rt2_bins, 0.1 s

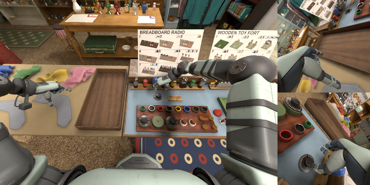R 554 -126 852, -1 0 -100, 0 100 0, 42, tips 12 12 104, 19 67 106, 5 67 105, -9 34 55. L 402 388 975, 0 0 -100, -86 50 0, 61, tips 12 11 103, 13 -89 104, 5 -36 62, -9 -34 55. Base. Camera 128 14 1396, 59 0 -81, 2 -100 1

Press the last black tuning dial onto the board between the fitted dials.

0 130 128 125 128 128 128 120 128 128 128 128 128 128 128 128 128 128 128 128 128 128 128 128 128 128 61 128 128 128 128 128 128 128 128 128 128 128 128 128 128 128
